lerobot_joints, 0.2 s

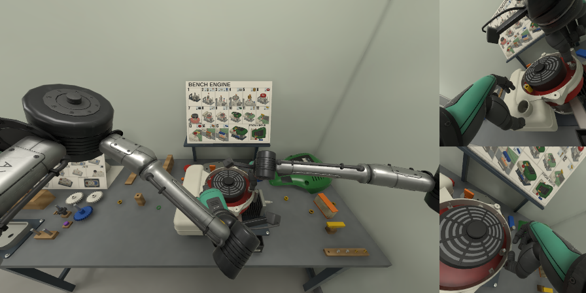R joints 81 46 -99 114 40 -76 90, 476 -127 241, -1 -1 -100, 98 -20 -1, 9, tips 18 30 106, 18 64 108, 6 43 74, -10 40 66, -22 39 60. L joints 101 7 -121 127 47 -107 143, 349 23 274, 31 16 -94, -88 -32 -34, 69, tips 15 -5 124, 24 -89 126, 6 -89 125, -10 -40 66, -21 -39 60. Torso joints 388. Base. Head 0 35. Camera 95 0 702, 80 0 -59, 0 -100 0
{"right_j1.pos": 81.2, "right_j2.pos": 45.6, "right_j3.pos": -99.0, "right_j4.pos": 113.7, "right_j5.pos": 39.7, "right_j6.pos": -76.0, "right_j7.pos": 90.1, "right_grip.pos": 9, "right_thumb_x.pos": 17.5, "right_thumb_y.pos": 29.7, "right_thumb_z.pos": 106.1, "right_index_x.pos": 18.0, "right_index_y.pos": 63.7, "right_index_z.pos": 107.6, "right_middle_x.pos": 5.9, "right_middle_y.pos": 43.1, "right_middle_z.pos": 74.1, "right_ring_x.pos": -9.6, "right_ring_y.pos": 40.3, "right_ring_z.pos": 65.7, "right_little_x.pos": -21.6, "right_little_y.pos": 39.3, "right_little_z.pos": 59.7, "left_j1.pos": 101.4, "left_j2.pos": 7.0, "left_j3.pos": -121.2, "left_j4.pos": 126.9, "left_j5.pos": 47.1, "left_j6.pos": -107.4, "left_j7.pos": 143.1, "left_grip.pos": 72, "left_thumb_x.pos": 15.4, "left_thumb_y.pos": -4.6, "left_thumb_z.pos": 124.4, "left_index_x.pos": 23.8, "left_index_y.pos": -88.6, "left_index_z.pos": 125.7, "left_middle_x.pos": 5.9, "left_middle_y.pos": -88.8, "left_middle_z.pos": 125.0, "left_ring_x.pos": -9.6, "left_ring_y.pos": -39.9, "left_ring_z.pos": 65.9, "left_little_x.pos": -21.1, "left_little_y.pos": -39.0, "left_little_z.pos": 59.6, "t1.pos": 387.8, "forward.pos": 0.0, "left.pos": 0.0, "turn_left.pos": 0.0, "pan.pos": 0.1, "tilt.pos": 35.5}

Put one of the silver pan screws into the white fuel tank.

{"right_j1.pos": 79.6, "right_j2.pos": 44.8, "right_j3.pos": -99.7, "right_j4.pos": 113.0, "right_j5.pos": 37.4, "right_j6.pos": -75.4, "right_j7.pos": 91.5, "right_grip.pos": 9, "right_thumb_x.pos": 17.4, "right_thumb_y.pos": 29.6, "right_thumb_z.pos": 106.1, "right_index_x.pos": 17.9, "right_index_y.pos": 63.6, "right_index_z.pos": 107.5, "right_middle_x.pos": 5.8, "right_middle_y.pos": 43.2, "right_middle_z.pos": 73.5, "right_ring_x.pos": -9.7, "right_ring_y.pos": 40.4, "right_ring_z.pos": 64.9, "right_little_x.pos": -21.3, "right_little_y.pos": 39.3, "right_little_z.pos": 59.0, "left_j1.pos": 101.4, "left_j2.pos": 7.0, "left_j3.pos": -121.2, "left_j4.pos": 126.9, "left_j5.pos": 47.1, "left_j6.pos": -107.4, "left_j7.pos": 143.1, "left_grip.pos": 72, "left_thumb_x.pos": 15.5, "left_thumb_y.pos": -4.3, "left_thumb_z.pos": 124.4, "left_index_x.pos": 23.7, "left_index_y.pos": -88.4, "left_index_z.pos": 125.7, "left_middle_x.pos": 5.9, "left_middle_y.pos": -88.8, "left_middle_z.pos": 124.9, "left_ring_x.pos": -9.6, "left_ring_y.pos": -40.5, "left_ring_z.pos": 65.7, "left_little_x.pos": -20.9, "left_little_y.pos": -38.9, "left_little_z.pos": 59.7, "t1.pos": 387.8, "forward.pos": 0.0, "left.pos": -0.1, "turn_left.pos": 0.0, "pan.pos": 0.1, "tilt.pos": 35.5}
